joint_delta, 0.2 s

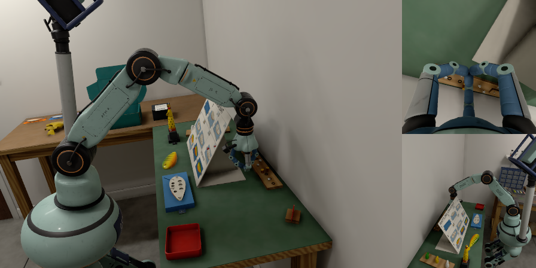R joints 5 32 83 5 57 -91, 542 -39 65, -2 5 -100, 12 99 5, 3, tips 0 -9 132, 8 5 133, -9 5 132. Torso joints 242. Base. Camera 238 -937 625, 15 91 -40, 97 -21 -10

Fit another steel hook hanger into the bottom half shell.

R534454591502464552497t500502498i495497496m504498497
